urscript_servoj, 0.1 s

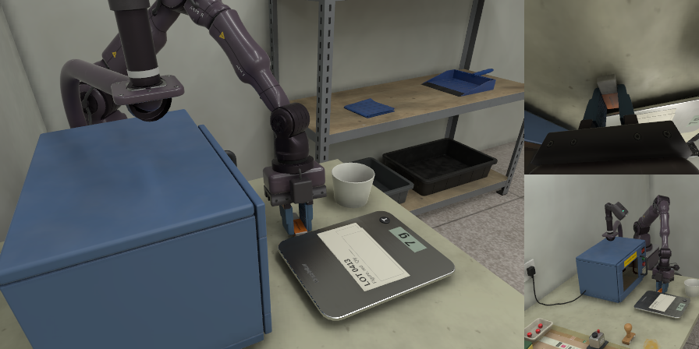R joints 33 45 -25 93 16 39 36, 280 -382 15, -3 -17 -98, 99 -15 0, 21. Camera 45 -848 407, 31 82 -49, 92 -38 -5
servoj([0.5730, 0.7845, -0.4399, 1.6291, 0.2819, 0.6770, 0.6305])
rq_move(198)

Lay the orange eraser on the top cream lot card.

servoj([0.5681, 0.7642, -0.4494, 1.6228, 0.2739, 0.7035, 0.6333])
rq_move(225)
